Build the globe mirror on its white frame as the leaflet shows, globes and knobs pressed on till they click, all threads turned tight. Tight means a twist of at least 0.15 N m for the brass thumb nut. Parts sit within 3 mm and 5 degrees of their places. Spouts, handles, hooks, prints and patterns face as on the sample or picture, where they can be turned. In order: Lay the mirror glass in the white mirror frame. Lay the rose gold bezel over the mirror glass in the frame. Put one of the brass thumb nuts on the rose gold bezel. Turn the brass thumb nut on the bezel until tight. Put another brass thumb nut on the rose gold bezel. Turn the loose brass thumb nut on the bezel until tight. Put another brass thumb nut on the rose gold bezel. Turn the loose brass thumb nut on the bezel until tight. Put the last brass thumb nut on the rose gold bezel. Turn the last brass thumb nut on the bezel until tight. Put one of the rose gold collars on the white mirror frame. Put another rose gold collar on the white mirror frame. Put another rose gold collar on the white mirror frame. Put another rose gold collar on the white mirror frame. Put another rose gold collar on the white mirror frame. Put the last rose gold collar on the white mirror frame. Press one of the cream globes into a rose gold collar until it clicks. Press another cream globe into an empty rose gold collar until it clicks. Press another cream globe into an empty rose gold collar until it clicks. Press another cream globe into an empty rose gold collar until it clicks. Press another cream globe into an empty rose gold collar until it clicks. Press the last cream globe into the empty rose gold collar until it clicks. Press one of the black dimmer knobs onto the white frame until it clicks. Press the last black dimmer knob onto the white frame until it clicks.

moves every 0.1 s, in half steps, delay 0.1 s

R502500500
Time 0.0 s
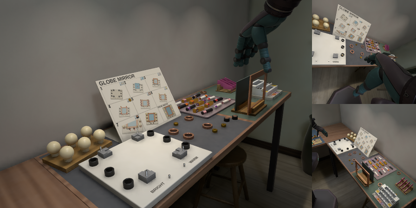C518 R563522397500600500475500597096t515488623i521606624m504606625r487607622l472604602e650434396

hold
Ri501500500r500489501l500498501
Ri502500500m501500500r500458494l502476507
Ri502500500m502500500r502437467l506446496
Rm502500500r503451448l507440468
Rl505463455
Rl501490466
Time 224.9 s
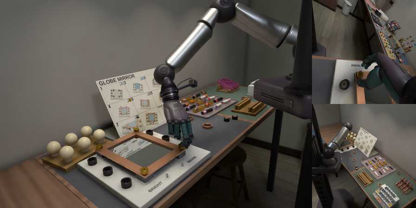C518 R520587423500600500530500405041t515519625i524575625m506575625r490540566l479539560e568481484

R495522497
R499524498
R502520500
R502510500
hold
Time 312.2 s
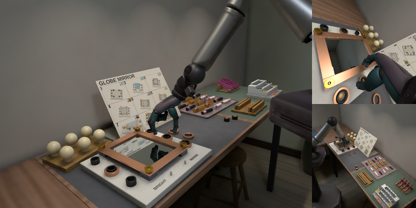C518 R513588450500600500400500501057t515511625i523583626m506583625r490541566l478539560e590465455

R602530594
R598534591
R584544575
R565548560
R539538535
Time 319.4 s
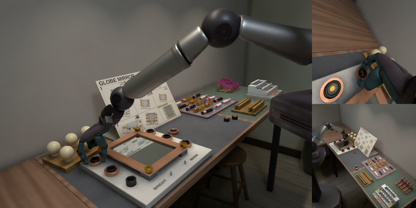C518 R445598417500600500400500502041t515518624i524573626m506573625r490543556l478542551e546498406

R504492501t500497500i500503500m499503500
R504466501t500495500i500505500m500505500
R508434502500502500500t500492500i500509500m500509500r500498504l500499504
R520400503500504500500t500496500i500506500m500507500r500499504l500499503e526426480
R539386508500506500500m500503500r500498507l501498505
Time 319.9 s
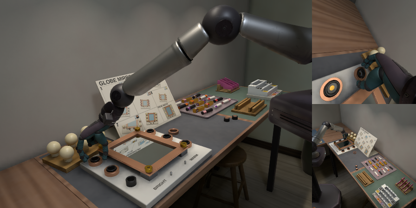C518 R446590417500600500400500502057t515510625i524582626m506582626r490541559l478541553e548492405

R568398517500508500500l500500503
R596424529500508500500r500500503l500501503
R618460540500510500500r500500502l500500502
R628488549500510500500r500500502
R630506558500508498500r500500502
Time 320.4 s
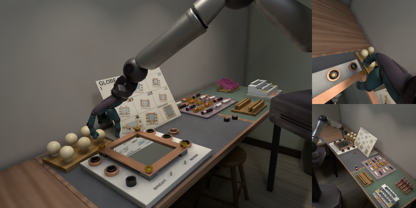C518 R464576424499600500400499509057t515510625i524583626m506582626r490540565l478540558e560469408

R625514567500508498500l501500501
R621518576500508498500r500500501
R615520583500508500500
R612522588500508500500l500499501
R606522593500508500500
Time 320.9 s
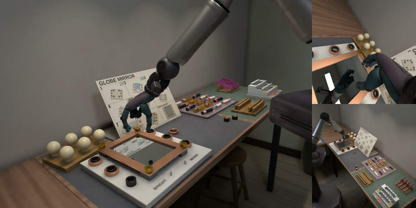C518 R487579438500600500401500514057t515510625i524583626m506582626r490540566l479540559e573461428

R598524600498508500500
R593526604498506500500
R585528611
R575528616500502500500
R567536618
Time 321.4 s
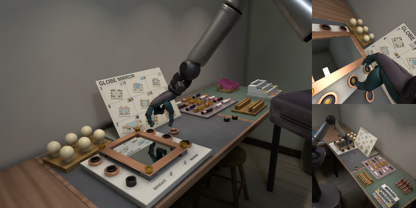C518 R506585459500600500402500519057t515510625i524583626m506582626r490540566l478539560e588463452

R558546614
R545560590
R531566564
R518550534
R509528515
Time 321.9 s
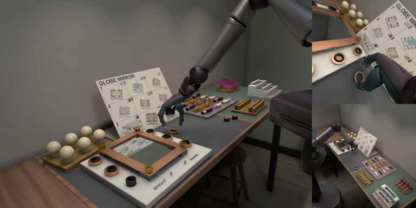C518 R516597479500600499402500519057t515510625i524583626m506582626r490540566l478539560e597475468

hold
hold
hold
R502510500
R504524501
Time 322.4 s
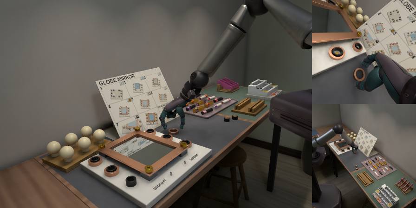C518 R516599480500600500402500519057t515510625i524583626m506582626r490540566l478539560e597477469

R504530501
R504526501
R502516500
hold
hold
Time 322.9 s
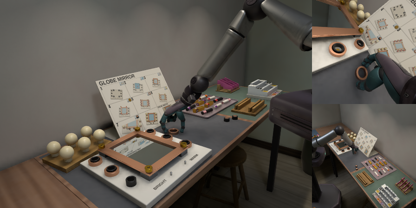C518 R516604481500600500402500519057t515510625i524583626m506582626r490540566l478539560e596481472

hold
R503496497t500505500i500495500m501495500
hold
Ri500495500m500495500
R502500499t500504500i500494500m500494500
Rt500504500i500494500m500494500
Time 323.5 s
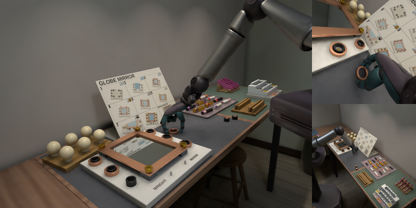C518 R516604480500600500402500519045t515516625i524576626m506576626r490540566l478539560e596481471

Rt500504500i500494500m500494500
Rt500503499i500498499m500498499
Rt501510498i499496499m500496498r500500498l501500499
Rt501517497i499493498m500494497r500500497l501500497
R501492496t501519497i499492499m499492498r500500497
R501468490i499491498m499491498r500500497l501500497
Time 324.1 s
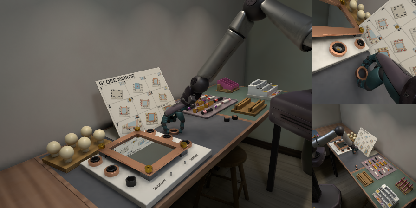C518 R516604480500600500402500519041t515517624i524573625m506573625r490540564l479539557e596481472

R500442475r500500497
R500430444r500500497l500500498
R498432411r500500497l500500498
R497444384
R496456369r500501497l500501498e469440426
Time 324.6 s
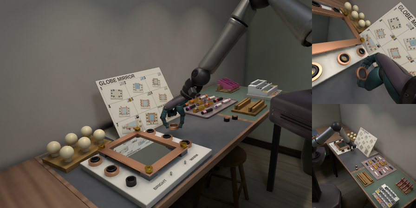C518 R516592468500600500402500519040t515518624i524573625m506573625r490540559l479539554e595468461

R497466365
R498474371
R501482409r500501499l500501499
hold
hold
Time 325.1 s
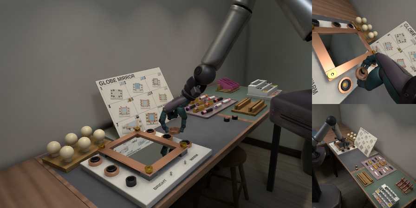C518 R515587446500600500402500519040t515518624i524573625m506573625r490541557l478541552e589460449

Rr499501499l500501499
hold
R501498496
hold
B499503500
B495513500
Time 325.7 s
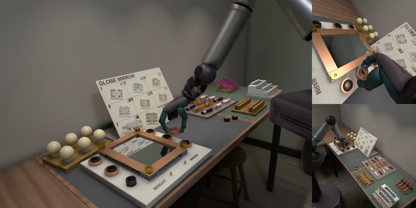C518 R515587445500600500402500519040t515518624i524573625m506573625r490542556l478542551e588460448

B490528500
B484541500
B481549501
B479553501
B480552501
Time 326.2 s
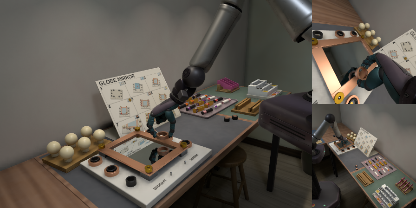C518 R495587431500600500402500519040t515518624i524573625m506573625r490542556l478542551e569460435

B482546500
B486536500
B491523500
B497509500
hold
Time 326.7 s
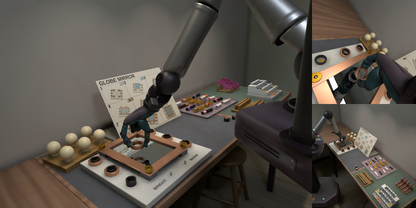C518 R480587420500600500402500519040t515518624i524573625m506573625r490542556l478542551e555460424

hold
hold
hold
hold
hold
